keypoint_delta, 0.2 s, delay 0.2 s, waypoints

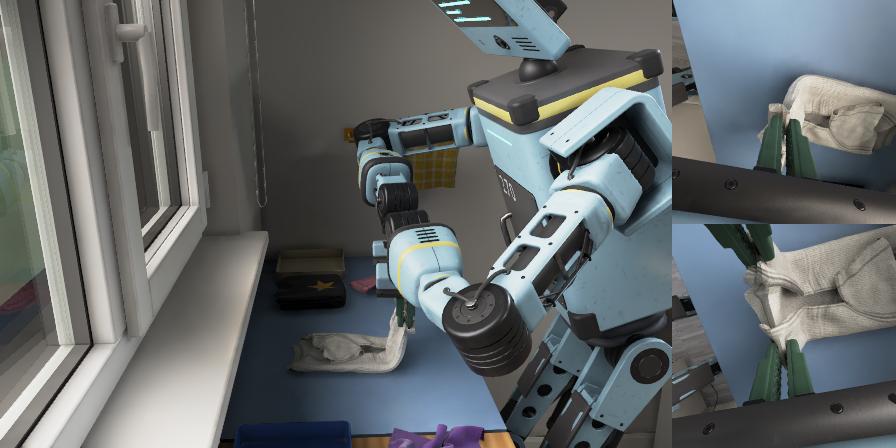R 123 544 1202, 2 98 -20, -100 3 6, 8. L 120 544 1103, 1 96 27, -100 -1 6, 6. Base. Camera 1416, -1 30 95, 100 3 0

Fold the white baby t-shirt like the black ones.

R443480511490501498498499498 L442480498492499504500501504 B500500500
